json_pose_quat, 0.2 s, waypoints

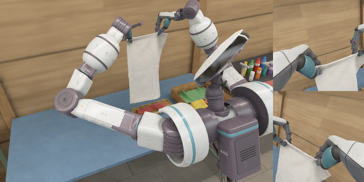R 760 -73 1454, 28 34 -90, 90 23 37, 0, tips 18 49 153, 31 61 154, 6 63 154. L 755 126 1438, 36 -38 -85, -92 -1 -38, 0, tips 22 -47 153, 30 -66 155, 7 -60 154. Base. Camera -461 552 1898, 79 -29 -55, -38 -93 -4
{"right": {"position": [0.760, -0.073, 1.454], "rotation": [0.014, 0.579, 0.783, 0.226], "gripper": 0.000, "thumb": [0.018, 0.049, 0.153], "index": [0.031, 0.061, 0.154], "middle": [0.006, 0.063, 0.154]}, "left": {"position": [0.755, 0.126, 1.438], "rotation": [0.000, -0.658, 0.703, -0.271], "gripper": 0.000, "thumb": [0.022, -0.047, 0.153], "index": [0.030, -0.066, 0.155], "middle": [0.007, -0.060, 0.154]}, "base": [0.000, 0.000, 0.000]}

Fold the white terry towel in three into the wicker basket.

{"right": {"position": [0.761, -0.074, 1.453], "rotation": [0.014, 0.580, 0.783, 0.226], "thumb": [0.026, 0.082, 0.138], "index": [0.029, 0.040, 0.144], "middle": [0.007, 0.051, 0.148]}, "left": {"position": [0.756, 0.128, 1.438], "rotation": [0.000, -0.659, 0.702, -0.270], "thumb": [0.026, -0.081, 0.138], "index": [0.029, -0.041, 0.144], "middle": [0.007, -0.049, 0.148]}, "base": [-0.003, -0.106, 0.002]}
